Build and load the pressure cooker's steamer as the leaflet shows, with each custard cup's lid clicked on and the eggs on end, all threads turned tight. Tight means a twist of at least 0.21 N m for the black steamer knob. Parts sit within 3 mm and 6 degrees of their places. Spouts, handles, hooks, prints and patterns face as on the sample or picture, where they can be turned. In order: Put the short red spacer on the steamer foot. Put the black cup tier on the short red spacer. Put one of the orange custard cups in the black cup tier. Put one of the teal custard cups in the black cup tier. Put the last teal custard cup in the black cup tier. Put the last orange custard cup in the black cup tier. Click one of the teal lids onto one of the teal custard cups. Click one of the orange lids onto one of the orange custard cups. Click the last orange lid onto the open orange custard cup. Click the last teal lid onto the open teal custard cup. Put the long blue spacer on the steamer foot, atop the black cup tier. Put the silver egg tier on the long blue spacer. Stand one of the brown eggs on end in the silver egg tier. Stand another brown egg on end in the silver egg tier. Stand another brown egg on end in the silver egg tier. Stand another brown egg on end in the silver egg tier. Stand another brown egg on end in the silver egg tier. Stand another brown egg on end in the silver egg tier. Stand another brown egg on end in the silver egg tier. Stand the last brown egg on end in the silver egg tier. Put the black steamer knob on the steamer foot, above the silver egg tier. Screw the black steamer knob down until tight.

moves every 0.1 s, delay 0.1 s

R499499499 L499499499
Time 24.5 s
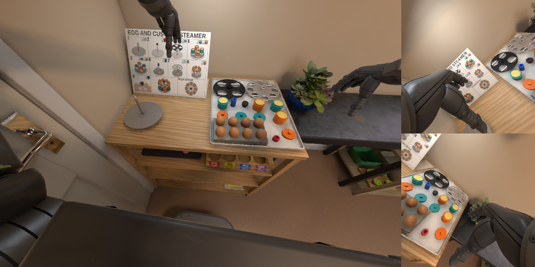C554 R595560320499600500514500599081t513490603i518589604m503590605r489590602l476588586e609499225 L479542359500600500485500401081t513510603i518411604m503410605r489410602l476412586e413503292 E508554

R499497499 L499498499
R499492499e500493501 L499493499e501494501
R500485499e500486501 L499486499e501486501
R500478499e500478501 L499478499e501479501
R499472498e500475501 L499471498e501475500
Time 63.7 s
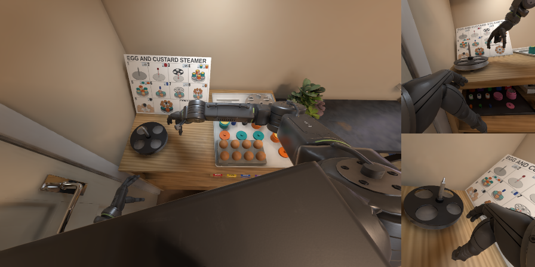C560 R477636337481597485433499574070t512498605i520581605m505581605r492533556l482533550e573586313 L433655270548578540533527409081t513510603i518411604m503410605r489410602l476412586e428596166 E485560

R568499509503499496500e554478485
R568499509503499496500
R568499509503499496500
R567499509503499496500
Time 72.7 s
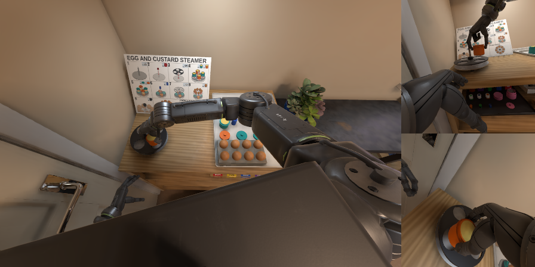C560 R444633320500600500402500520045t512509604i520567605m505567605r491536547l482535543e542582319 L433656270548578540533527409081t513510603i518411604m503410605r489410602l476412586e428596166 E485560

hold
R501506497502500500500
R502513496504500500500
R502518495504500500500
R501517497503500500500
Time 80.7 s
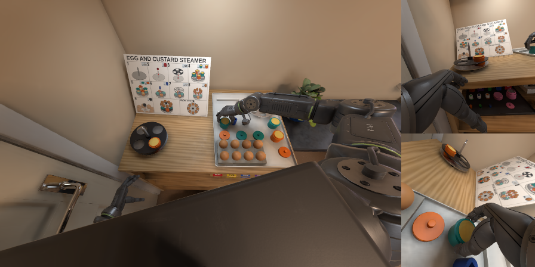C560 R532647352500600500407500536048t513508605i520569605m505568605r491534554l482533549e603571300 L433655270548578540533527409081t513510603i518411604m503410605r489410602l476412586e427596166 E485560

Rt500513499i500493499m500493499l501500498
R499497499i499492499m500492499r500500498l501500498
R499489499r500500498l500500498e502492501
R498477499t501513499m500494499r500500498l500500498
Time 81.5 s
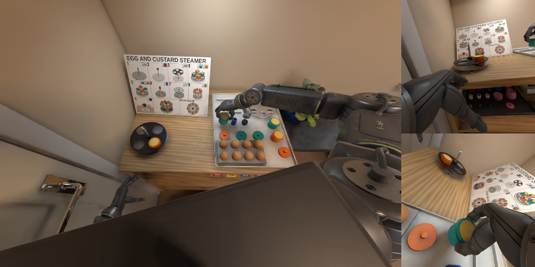C560 R526632351500600500407500536046t513509604i520567605m506567605r492534549l482533545e604565301 L433656270548578540533527409081t513510603i518411604m503410605r489410602l476412586e427596166 E485560

R447460490r500501498l500501499
R441468489
R437476489e465501529
R435481488e459502530
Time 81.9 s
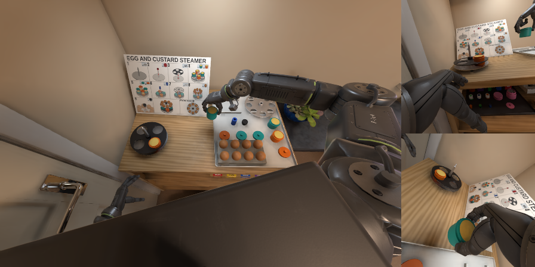C560 R507620348501600500407501536046t513509604i520567605m506567605r492535548l482534544e595565309 L433656270548578540533527409081t513510603i518411604m503410605r489410602l476412586e428596166 E485560

R434486487e454504529
R433489487e451506526
R433491487e447507523
R433491487e444506520
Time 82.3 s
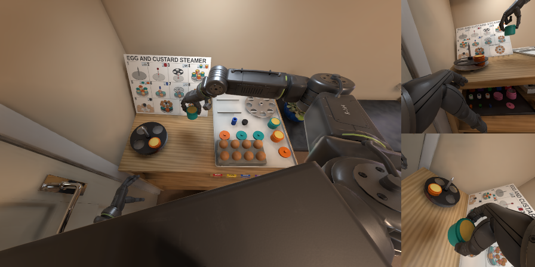C560 R484616344501600500407501536046t513509604i520567605m506567605r492535548l482534543e578567319 L433656270548578540533527409081t513510603i518411604m503410605r489410602l476412586e428596166 E485560

R434491486e441503517
R435491484e441501513
R435490482e440500509
R436489479e439499505
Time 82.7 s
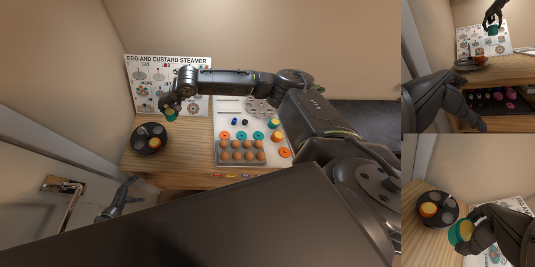C560 R460613339501600499407501536046t513509604i520567605m506567605r492535548l482534543e557567324 L433656270548578540533527409081t513510603i518411604m503410605r489410602l476412586e428596165 E485560

R438487476e440497501
R440486473e441496497
R443489468e443496493
R446496464e447499489
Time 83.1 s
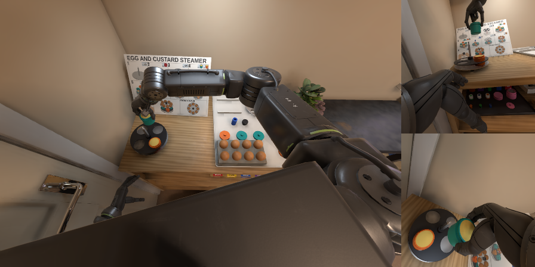C560 R439608330501600500407501536046t513509604i520567605m506567605r492535548l482534543e536566324 L433656270548578540533527409081t513510603i518411604m503410605r489410602l476412586e428596165 E485560

R456515467
R466535473
R479549482
R489552490
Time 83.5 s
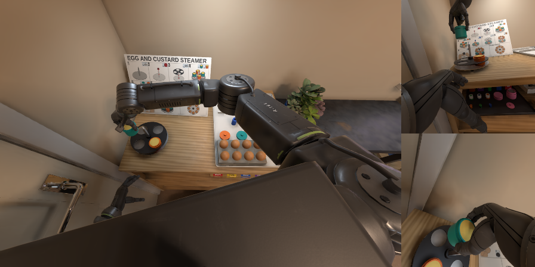C560 R425618320501600500407501536046t513509604i520567605m506567605r492535548l482534543e522571319 L433656270548578540533527409081t513510603i518411604m503410605r489410602l476412586e428596166 E485560

R496545495
R499536497
R501524499
R502515499
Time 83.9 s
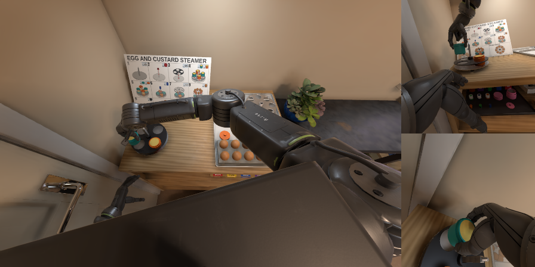C560 R423632319501600500407501536046t513509604i520567605m506567605r492535548l482534543e520578315 L433656270548578540533527409081t513510603i518411604m503410605r489410602l476412586e428596166 E485560

R502507499
hold
R501500500
hold
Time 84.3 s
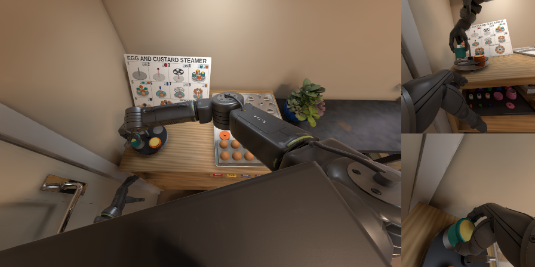C560 R424634319501600500407501536046t513509604i520567605m506567605r492535548l482534543e520579314 L433656270548578540533527409081t513510603i518411604m503410605r489410602l476412586e428596166 E485560

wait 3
R502498499
R503498500
hold
R502499500
hold
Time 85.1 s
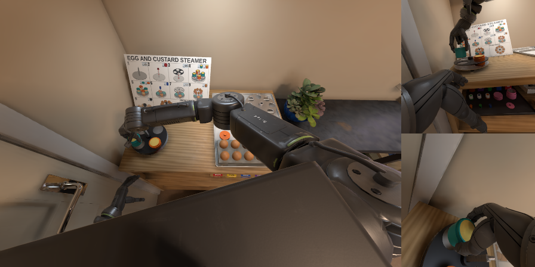C560 R424633319500600500407501536046t513509604i520567605m506567605r492535548l482534543e520579315 L433656270548578540533527409081t513510603i518411604m503410605r489410602l476412586e428596166 E485560

hold
R500506498502500499500e496500498
R498513497504500498500e492502495
R498517497505500498500e492507493
R499516498e495511492
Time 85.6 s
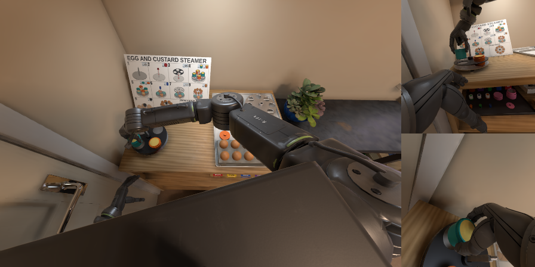C560 R423637319502600503407501536046t513509604i520567605m506567605r492535548l482534543e518580313 L433656270548578540533527409081t513510603i518411604m503410605r489410602l476412586e428596166 E485560

R502513500e499512493
R504510501e502512494
R503510502
R502511501
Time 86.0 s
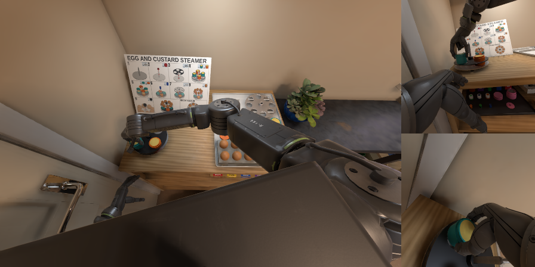C560 R424641319503600504407501536046t513509604i520567605m506567605r492535548l482534543e519584311 L433656270548578540533527409081t513510603i518411604m503410605r489410602l476412586e428596166 E485560

R501511499
R501509498t500509499i500495500m500495499r500501500l500501499
Rt500503500i500498500m500498500l500501500
R501502499t500499500i500501500m500501500r500499500l500500501
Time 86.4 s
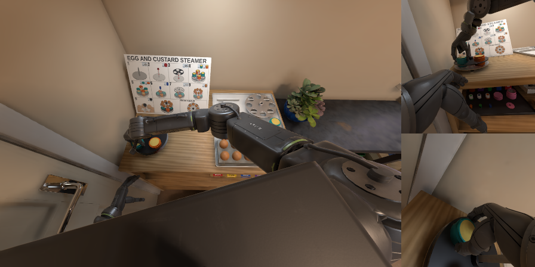C560 R424645319503600504407501536046t513509604i520567605m506567605r492535548l482535543e518586310 L433656270548578540533527409081t513510603i518411604m503410605r489410602l476412586e428596166 E485560

Rt500499500r500499500l500499500
Rt500499500i500502500m500502500l500499500
Rt500498500i500503500m500503500
Rt500495500i500506500m500507500r500500501l501500501
Rt500493500i500508500m500509500r500499502l501499503
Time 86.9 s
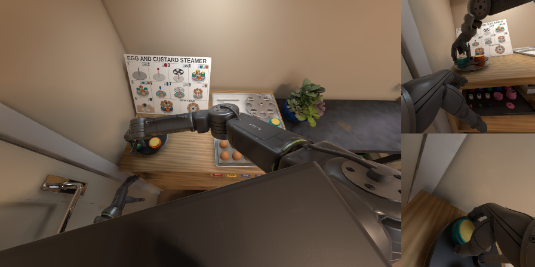C560 R424646319503600505407501536055t513505604i520572605m506572605r492534548l482534544e518586310 L433656270548578540533527409081t513510603i518411604m503410605r489410602l476412586e428596166 E485560

Rt500496500r500499505
Rl500499505
hold
Rr500500502
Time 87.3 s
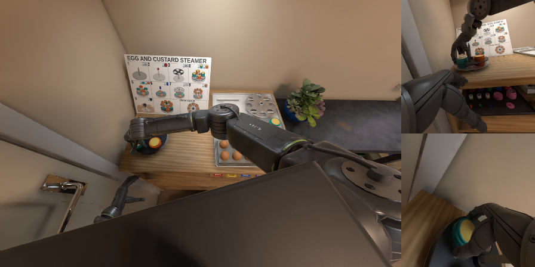C560 R424646319503600505407501536065t513501604i520578605m506578605r492533552l482533548e518586310 L433656270548578540533527409081t513510603i518411604m503410605r489410602l476412586e428596166 E485560

hold
Rr500500502
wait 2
R501488499r500501501
R502476500
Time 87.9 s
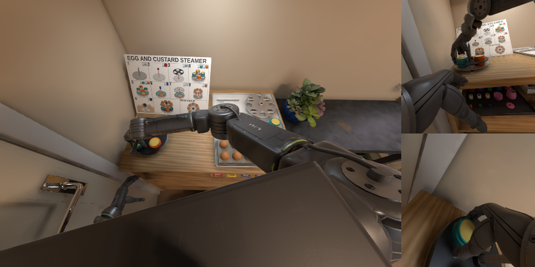C560 R424645319503600505407501536065t512500604i520578605m506578605r492533555l482533550e518586310 L433656270548578540533527409081t513510603i518411604m503410605r489410602l476412586e428596166 E485560

R505460503
R511451507500501500500t500498500i500503500m500502500
R523451516500502500500e523476522
R536460525500503500500t500498500
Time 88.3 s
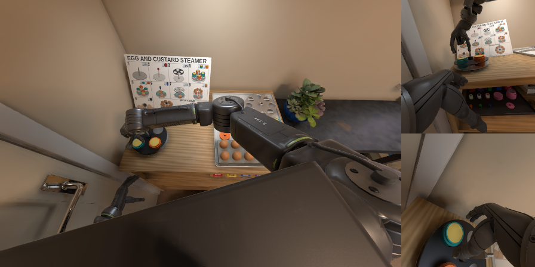C560 R428628323502600505407500537069t512499604i520580605m506580605r492534556l482533550e523580316 L433656270548578541533527409081t513510603i518411604m503410605r489410602l476412586e428596166 E485560

R548475533500504500500
R554489538499504500500
R557500538499505500500
R559506536499505500500
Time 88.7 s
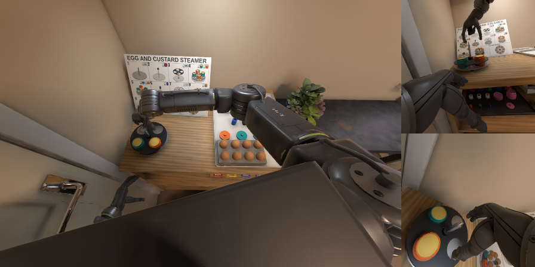C560 R444624334502600504409500541070t512498604i520581605m506580605r492534556l482533550e540576321 L433656270548578540533527409081t513510603i518411604m503410605r489410602l476412586e428596166 E485560

R561508532500505500500e554498503
R562508528500505500500e555496500
R565508523499505500500e556495496
R566507519499506500500
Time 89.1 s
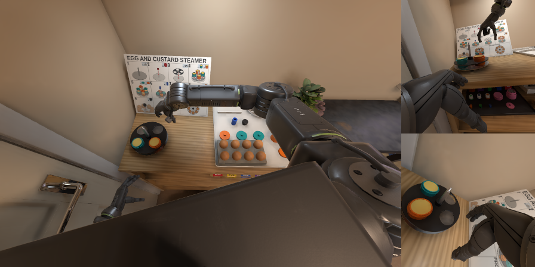C560 R465627344502600504412500547070t512498604i520581605m506580605r492534556l482533550e559576321 L433656270548578540533527409081t513510603i518411604m503410605r489410602l476412586e428596166 E485560

R567506515499506500500
R568505511500506500500
R568504507500506500500
R569504504499506500500
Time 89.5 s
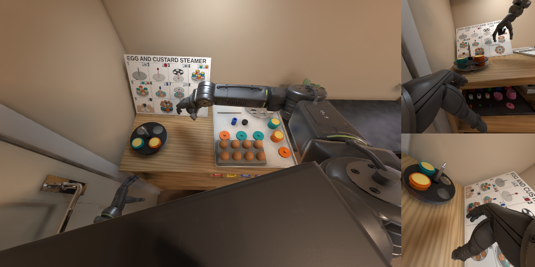C560 R488629349502600503415500553070t512498604i520581605m506580605r492534556l482533550e579575316 L433656270548578540533527409081t513510603i518411604m503410605r489410602l476412586e428596166 E485560

R568504502499506500500e552486475
R569504501499506500500
R568504500499506500500
R568503500499506500500
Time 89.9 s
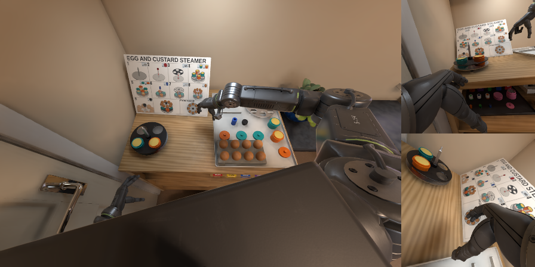C560 R515631350501600502420500560070t512498604i520581605m506580605r492534556l482533550e597570306 L433656270548578540533527409081t513510603i518411604m503410605r489410602l476412586e427596166 E485560

R568503500500506500500
R569503500500505500500
R569503500499505500500
R568503500499506500500
